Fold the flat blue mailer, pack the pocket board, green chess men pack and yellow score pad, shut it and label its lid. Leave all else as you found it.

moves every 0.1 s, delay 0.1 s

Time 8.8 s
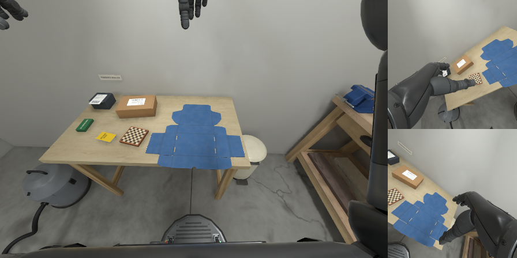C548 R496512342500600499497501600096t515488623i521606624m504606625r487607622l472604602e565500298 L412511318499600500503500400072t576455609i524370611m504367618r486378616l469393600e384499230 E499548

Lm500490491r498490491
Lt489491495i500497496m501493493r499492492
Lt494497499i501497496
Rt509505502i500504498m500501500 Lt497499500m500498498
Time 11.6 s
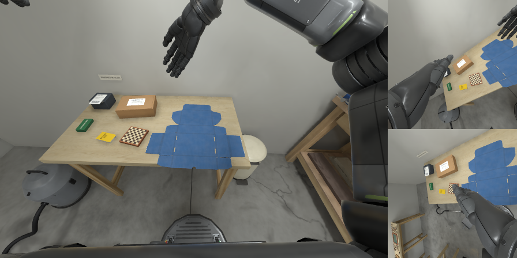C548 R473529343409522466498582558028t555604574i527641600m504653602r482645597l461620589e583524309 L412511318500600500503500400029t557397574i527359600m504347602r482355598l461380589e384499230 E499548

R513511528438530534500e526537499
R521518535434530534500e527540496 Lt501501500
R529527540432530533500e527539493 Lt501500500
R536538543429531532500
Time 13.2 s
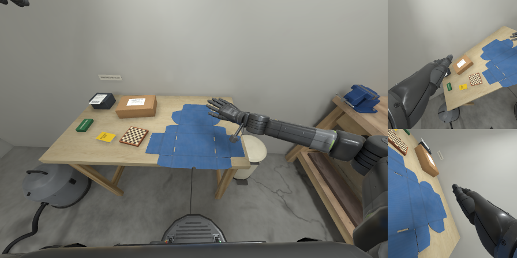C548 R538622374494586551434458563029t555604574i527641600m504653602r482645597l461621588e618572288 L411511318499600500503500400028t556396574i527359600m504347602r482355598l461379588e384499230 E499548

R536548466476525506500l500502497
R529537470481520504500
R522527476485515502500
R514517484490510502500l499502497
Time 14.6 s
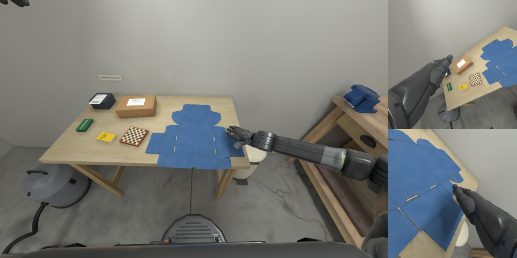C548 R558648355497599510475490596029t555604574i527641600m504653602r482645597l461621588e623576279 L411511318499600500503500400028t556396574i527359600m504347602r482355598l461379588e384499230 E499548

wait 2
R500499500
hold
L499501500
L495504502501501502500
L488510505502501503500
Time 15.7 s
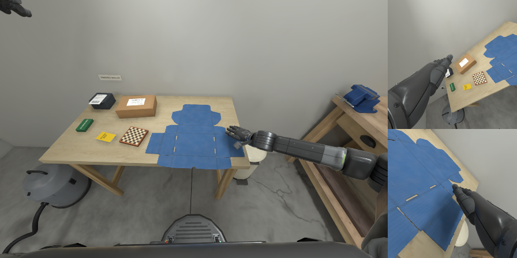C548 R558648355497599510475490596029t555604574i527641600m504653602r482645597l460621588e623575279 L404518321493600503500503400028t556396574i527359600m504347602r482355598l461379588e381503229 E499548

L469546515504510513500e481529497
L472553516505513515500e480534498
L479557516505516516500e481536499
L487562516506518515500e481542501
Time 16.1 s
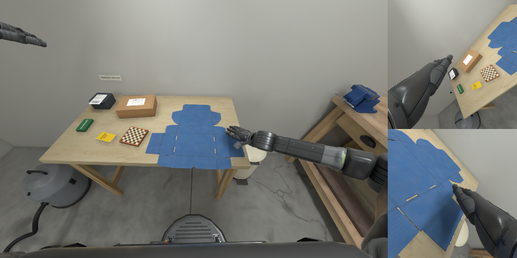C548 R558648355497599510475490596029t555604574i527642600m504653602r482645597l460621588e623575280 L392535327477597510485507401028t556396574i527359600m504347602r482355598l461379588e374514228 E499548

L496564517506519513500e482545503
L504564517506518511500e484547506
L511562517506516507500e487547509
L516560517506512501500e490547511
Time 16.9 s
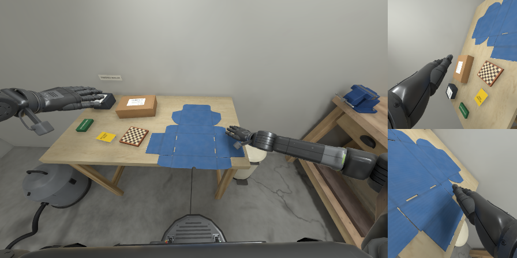C548 R558648355497599510475490596029t555604574i527642599m504653602r482645597l460621588e623575280 L395584341470589534450516415028t556396574i527359600m504347602r482355598l461379588e363549235 E499548

L527555520496494485500e504535527
L532557517495494486500e507532529
L536554516494495487500e509530530
L538552515494496489500e511527531
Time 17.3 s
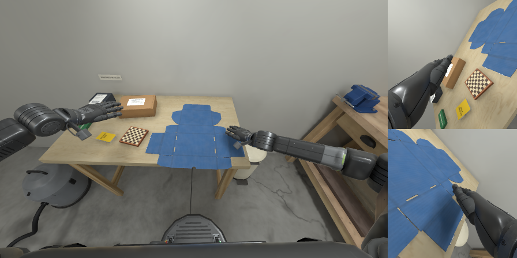C548 R558648355497599510475490596029t555604574i527642599m504653602r482645597l460621587e623576279 L406606349486595528460521411028t556396574i527359600m504347602r482355598l461379588e365564245 E499548

L539548513494496490500e513522533
L539545511494496492500e515518534
L538540509494497494500e515514532
L536536507495498496500e515511530
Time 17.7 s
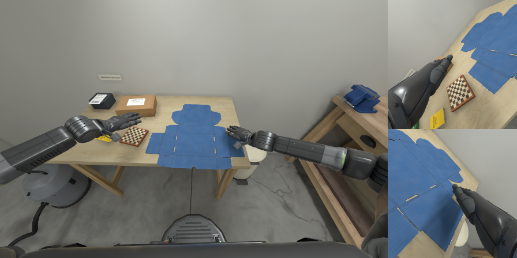C548 R558648355497599510475490596029t555604574i527642599m504653602r482645597l460621587e623576279 L421626354499598519468518407028t556396574i527359600m504347602r482355598l461379588e370573258 E499548

L533531506496499497500e515508528
L529527504497499498500e514506525
L526523503497499499500e513503523
Rl500500499 L522519502498500499500e512502520
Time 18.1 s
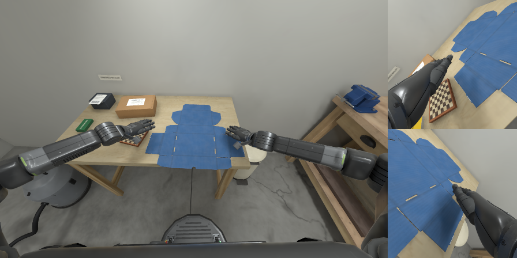C548 R558648355497599510475490596029t555604574i527642599m504653602r482645597l460622587e623576279 L434640357503599513470513405028t556396574i527359600m504347602r482355598l461379588e375577269 E499548

L518514502498500500500e510499517
L513511501e509501513
Rl500501499 L510508500e507500510
Rl500501499 L506505500
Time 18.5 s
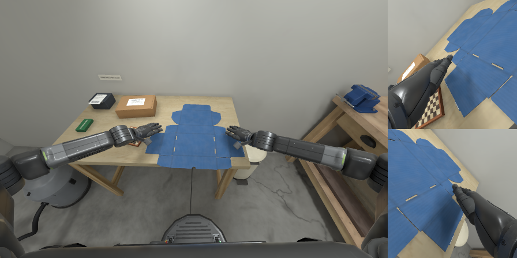C548 R558648354497599510475490596029t555604574i527642599m504653602r482645597l461620589e623576279 L442647358503599510471511405028t556396574i527359600m504347602r482355598l461379588e380577277 E499548

L503502500
hold
Rl500500499
Ri500502497
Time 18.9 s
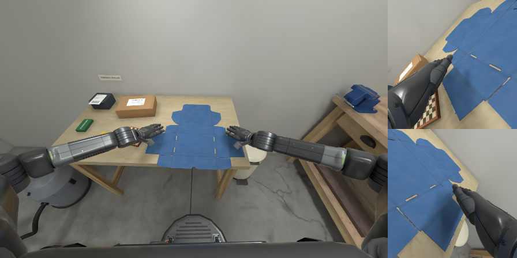C548 R558648354497599510475490596029t555604574i527642599m504653602r482645597l461620588e623576279 L443649358503599510471511405028t556396574i527359600m504347602r482355598l461379588e381578278 E499548

hold
Rl499503497
Rl499504495
L500498498
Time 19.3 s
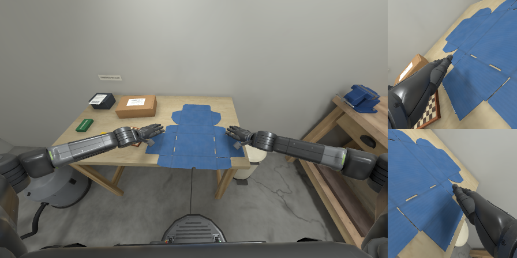C548 R558648354497599510475490596029t555604574i527641600m504653602r482645597l461619590e623576279 L443648358503599510471511405028t556396574i527359600m504347602r482355598l461379588e381578278 E499548

hold
hold
hold
R501514501 L501513501500501500500
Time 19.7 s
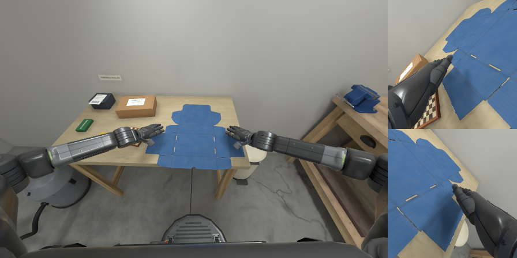C548 R558648354497599510475490596029t555604574i527641600m504653602r482645597l461620589e623576279 L443648358503599510471511405028t556396574i527359600m504347602r482355598l461379588e381578278 E499548

R502528502501500500500 L502527502
R502533501 L502533501
R501525500 L501525501500500500500
R500516498 L500516498
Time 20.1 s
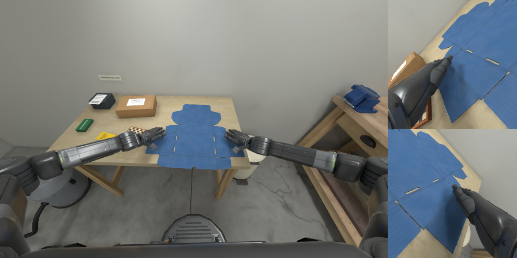C548 R558658355497599510475489596029t555604574i527641600m504653602r482645597l461620589e621580279 L444658359503599510470510405028t556396574i527359600m504347602r482355598l461379588e383582279 E499548

R499509495 L500509494
R499502492 L500503491
R498500488i500502497 L500500487i500498497
R498499484 L500499483
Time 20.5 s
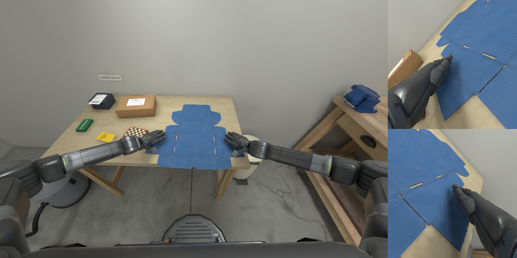C548 R558662353497599511475489596029t555604574i527642599m504653602r482645597l461620589e620583279 L444661357503599510470510405029t556396574i527358599m504347602r482355598l461379588e384585278 E499548

R498499480i500502497 L500499479i500498497e492498490
R500500474i501503496 L499500473i500498496
R499500469 L499500469i500498496
R499500467i501503495e509497486 L498500466i500498495
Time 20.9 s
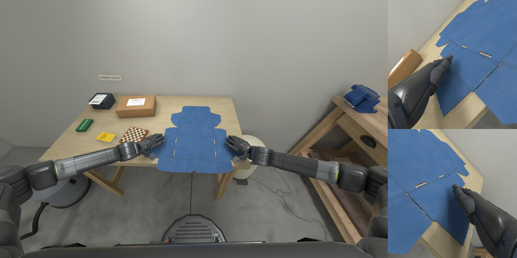C548 R558662345497599511475489596029t555604574i527642599m504654601r482645597l461620589e623583275 L444661348503599510470511405029t556396574i526358599m504346602r482355598l461379588e381585274 E499548

R499499468i500503495 L498499466
R499499471i500502497 L498499469i500499497
R498500474 L499499473i500500501m501501501
R499500482m501499501 L499500481i500500502
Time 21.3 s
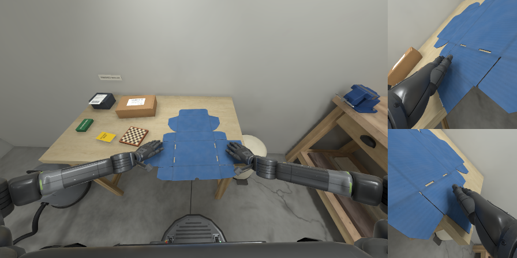C548 R557661333497599511475489596029t555604574i527642599m504654601r482645597l461620588e626582269 L443661336503599510470511405030t556396574i526356595m504346601r482355598l461379588e376584266 E499548

R500500488 L500500488
Ri500502498m501498502 L499500494
R500500498i500500499
Ri500500499
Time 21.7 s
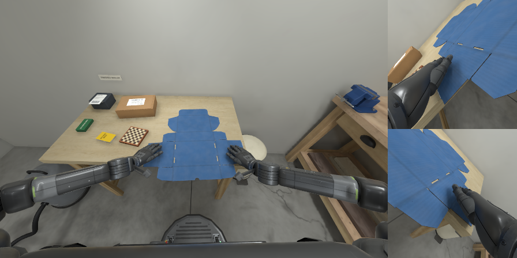C548 R557661329497599511475489596029t555604574i527642599m505654601r482645597l461621588e628582266 L443661332503599510470511405030t556396574i526356597m505346601r482355598l461379588e375584263 E499548

Ri500501498m500499502 Lm500501502
Rl500502497 Lm500502502
hold
Rm499500500
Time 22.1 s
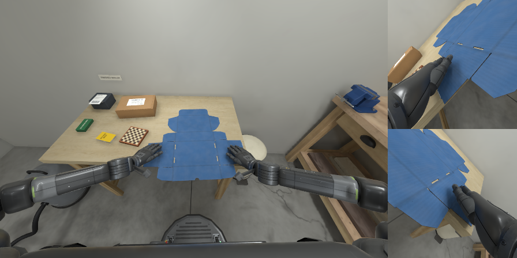C548 R557661329497599511475489596030t555604574i527643597m505654602r482645597l461621588e628582266 L443661332503599510470511405030t556396574i526356597m505346601r482355598l461379588e375584262 E499548

Rm499499501 L501501501
R499501499 Lm499502503
Rm500499500
R500500500
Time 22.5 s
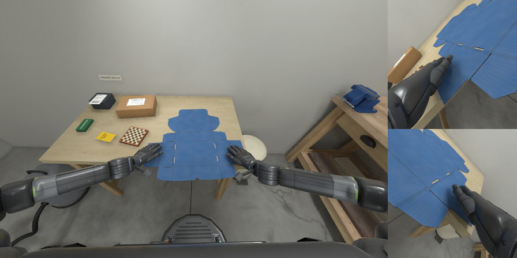C548 R557662329497599511475489596030t555604574i527643597m504654601r482645597l461620588e628582266 L443661332503599510470511405030t556396574i526356597m504346601r482355598l461379588e375584263 E499548

Rm501497502 Ll500498497
Rm501497503 Lm500502502
R500497503m500499502 L499498502
R500492509 L499494505l499498497
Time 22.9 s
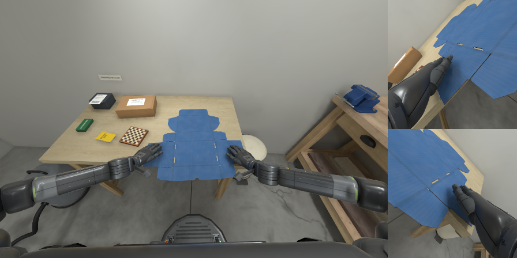C548 R557661329497599511475489596030t555604574i527643597m504654601r482645597l461620588e628582266 L443661332503599511470511405030t556396574i526356597m504346602r482355598l461379588e375584263 E499548

R500490518m500498502 L499491510
R500492526m500499501 L499492516
R500496530m500501499 L499496518m500499499
R501498531 L499500518e505498512
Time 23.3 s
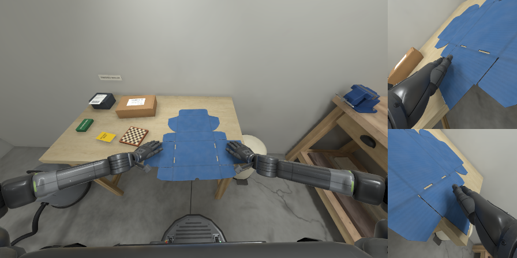C548 R557659337497599510475489596029t555604574i527643597m504652603r482645597l461620588e627581269 L443659336503599510470510405029t556396574i526356597m504348604r482355598l461379588e375583264 E499548

R501501527 L499503513
R501507517 L499506508m500499499
R500511507 L500509502
R499510498 L501508497
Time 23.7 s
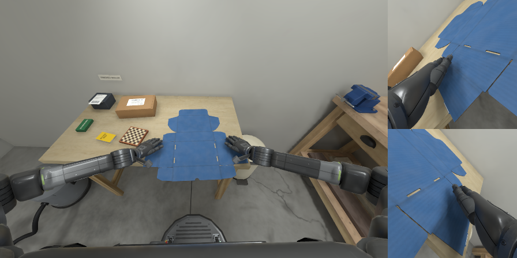C548 R557661346497599510475489596030t555604574i527643597m504654602r482645597l461621588e624583274 L442661341503599510470510405029t556396574i526356597m504347602r482355598l461379588e377583268 E499548

R499505494 L501505493
R499502489m500499501l499502497e502498498 L502503489i501499499
R500501484 L502501487m501501501
R502501479m500498503 L502501487i501500500
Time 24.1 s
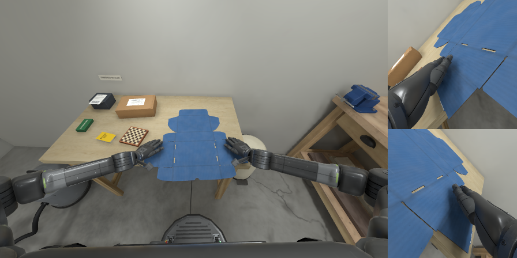C548 R557663343497599511475488596031t555604574i526644596m504655600r482645597l461621588e623584274 L443663339503599510470511405031t556396574i527355595m504345600r482355598l461379588e377585267 E499548

R502501475i501499502r500501499 L502500487i500501501m501502503
R503500471m501497503 L502500487i500502502m501504504
R502500472i500498503m501498502r501499501 L502500487
R502501478i500499501m501498503r500500499 L502501489
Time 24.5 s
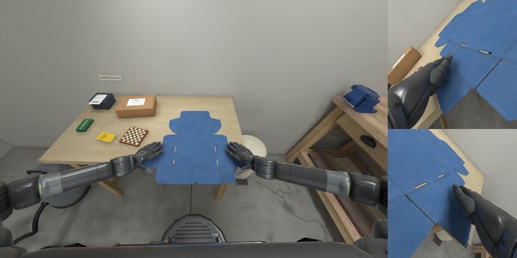C548 R558663334497599511475488596031t555604574i527645596m504655600r482646596l461620588e626583269 L444662334503599511470511405030t556396574i527356597m504346601r482355597l461379588e376585264 E499548

R501501486i500498502m500497504r500500499 L501502492m500503503
R501501493m500497504r500499501 Lm500503504
Ri500499501m500496504 Li501500498
Rm500496504r500499501 Li501500498
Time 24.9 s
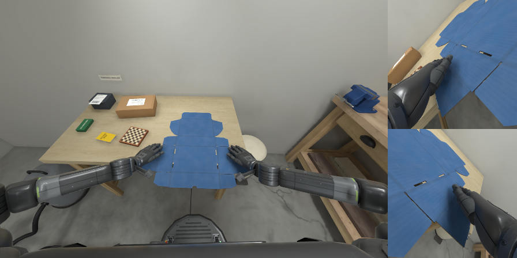C548 R558662330497599512475488596030t555604574i527643598m504654601r482645597l461620588e628582266 L445662332504599511470512405029t556396574i526357598m504346601r482355598l461379588e376586263 E499548

Ri500500499 Li501499497m500503503
R500500500i500500499m500497503 L500499499i501498496
R500492503i500500499 L500488500i501498495
R501484509499499500500i500500498 L502477499499502500500i501497494
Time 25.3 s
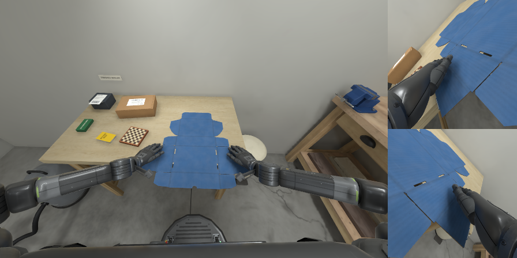C548 R558662330497599512475488596029t555604574i527643598m504653602r482645597l460620588e628582265 L445662332504599511470511405029t556396574i527357597m504347602r482355598l460379588e376586263 E499548

R504485522502495501500i500501497m500499501 L510477487502507498500i500498497m500500501
R508492534506491503500i500503496m500502498 L520487472505513496500i500501502m500498498
R510500542508489504500 L527499458507517495500
R511503546509488504500 L532504452508520494500e496505482
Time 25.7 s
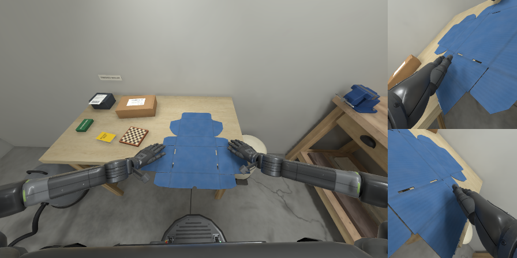C548 R560658339494599515468483593028t555604574i527641600m504652603r482645597l460621588e628580267 L450655326508599514460516410030t556396574i527355595m504348603r482355598l460379588e373582260 E499548

R511506547510487504500 L533506449508521494500
R511506547510487505500 L533506450508522493500
R511507547510487505500 L533507450509522493500
R511506547509488505500 L532509451509521493500
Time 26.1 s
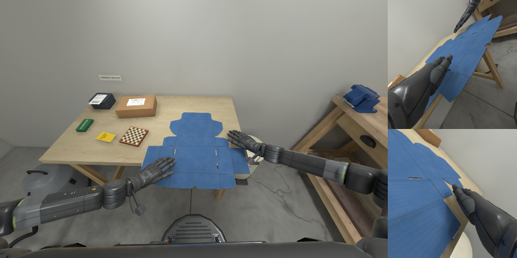C548 R564661358484595526454470583028t555604574i526641600m504653602r482645597l460621588e625581272 L463657307521595521438530427029t556396574i527356596m504347602r482355598l460379588e372585253 E499548

R509508542509489504500 L526513458507517494500
R507510537508490504500 L518518467505512496500
R501516522505494502500 L509523480502506498500
R497518509 L504525488
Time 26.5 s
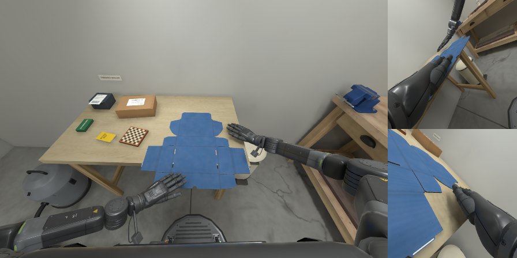C548 R566664374474591533444458572028t555604574i526641600m504653602r482645597l460621588e617586282 L473663291532592524427540445029t556396574i527356596m504347602r482355598l460379588e374593243 E499548

R496513500 L500521496
R499505499500500500500 L500516498500500500500
L500513500
L500512500l500498497
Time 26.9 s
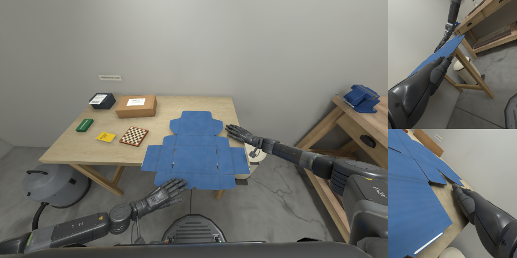C548 R565669375474591533443458571028t555604574i526641600m504653602r482645597l460621588e612591284 L474671290533591524426541446030t556396574i527356596m504347602r482355597l460379587e377599238 E499548

L499508500
Ll500498497
Ll500498496
Lr500500499l499498496
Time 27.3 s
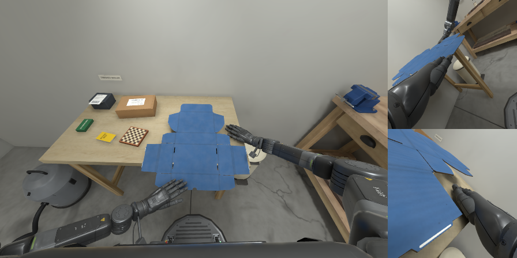C548 R565669375474591533443458571028t555604574i526641600m504653602r482645597l460621588e612591284 L474674290533591524426541446029t556396574i527356596m504347602r482355597l461378587e379602236 E499548

Ll499498496
Lr500501501l499498496
Ll499499496
R500498500l500499500 Ll499498495
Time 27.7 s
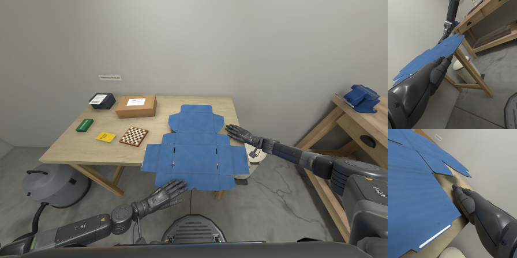C548 R565669375474591533443458571028t555604574i526641600m504653602r482645597l460621588e612591284 L474674290533591524426541446029t556396574i527356596m504347602r482354596l460377586e379602236 E499548

Ll500499497
Ll500501501
Rl499504495 Lr500502502l500500501
Ll500500502
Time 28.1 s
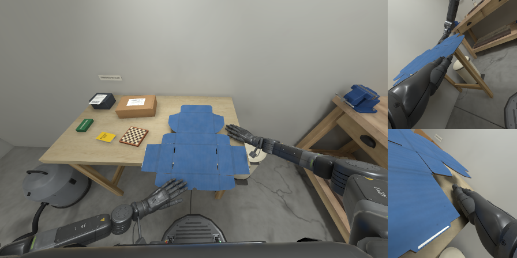C548 R565668375474591533443458571028t555604574i526641600m504653602r482645597l461618591e613590284 L474674290533591524426541446029t556396574i527356596m504347602r483354596l460377583e379602236 E499548

Ll500500502
R492500503500496500500 Lr499502503
R479500508500490500500
R467500512500485500500
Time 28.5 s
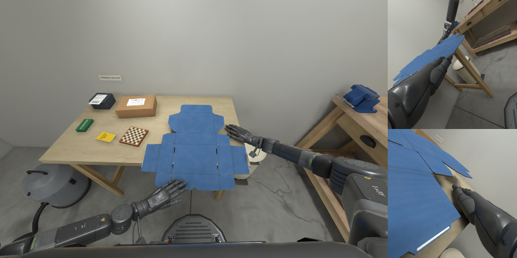C548 R564669376472591532441458569028t555604574i526641600m504653602r482645597l460621588e612590285 L474674290533591524426541446029t556396574i527356596m504347602r482355597l460377585e379602236 E499548

R462500514500483500500
R462500514500483500500 Lr500501501
R462500514500483500500
R470500510500487500500 L500493500e496494509
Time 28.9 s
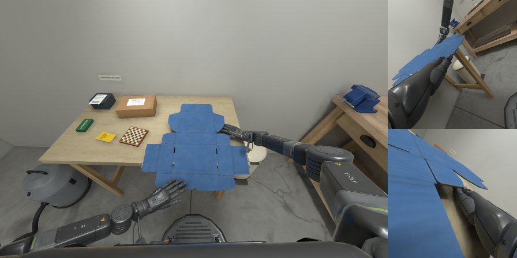C548 R549669381466590525427457554028t555604574i526641600m504653602r482645597l460621588e600590296 L474674290533591524426541446029t556396574i527356596m504347602r482355598l460377585e379602236 E499548

R484499505500493499500l500502497 L500482500500500500500e491486515
L503474503500499500500
L508473507500496500500r500500499
L518479515500491500500
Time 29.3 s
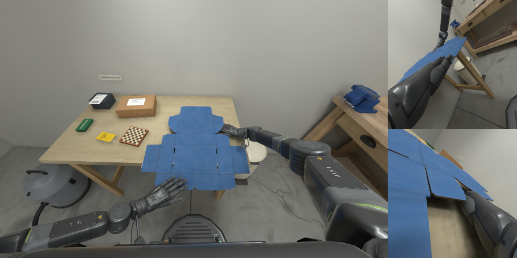C548 R543669382464591522422458547029t555604574i526642599m504653602r482645597l461621588e590591301 L475667290533591524427541445029t556396574i527356596m504347602r482356599l460377585e377598240 E499548

Rm500501499 L528486526499485500500r500499499
L537491534499481501500
L540493539499479501500
L538495537500480501500
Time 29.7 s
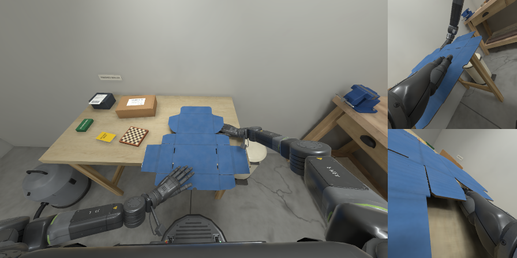C548 R543669382464591522422458547029t555604574i527642599m504654601r482645597l461621588e590591301 L485662302526592529440539431029t556396574i527356596m504347602r482355597l460377585e383604249 E499548

L534498534500481501500e547534520
L525506524500486501500
Rm500499500 L514516513500492500500
L503522503
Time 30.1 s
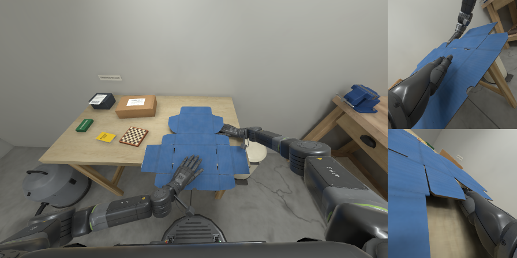C548 R543669382464591522422458547029t555604574i527642599m504654601r482645597l461621588e590591301 L497663314518592534456538418029t556396574i527356596m504347602r482355597l460377585e400617257 E499548

L498521497498500501500
Ri500500499 L496518495497500502500
Ri500499500m500501500 L496518493495500503500
R499493499500498501500i500502497m500500501 L496517493494500503500m500503504l501502502
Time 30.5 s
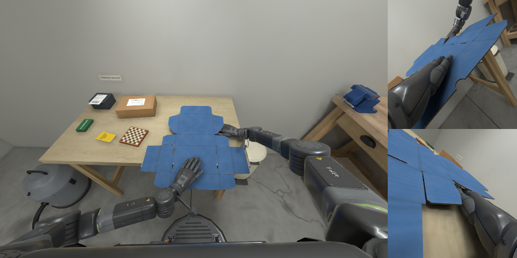C548 R543669383464591522422458547028t555604574i526641600m504653601r482645597l461621588e590592301 L497669314517593534457538418033t556396574i527354593m504342596r482351593l460376584e403620256 E499548

R500482497499495502500t502500500m500500501 Lm500504505
R500472493498492503500 L496513494i500506507r501506507l501503503
R500465489497490503500t501500500i501504495 Li500507509m501506508
R499466478489488504500t499500500i501504494 Li500508510m501508511r501510512
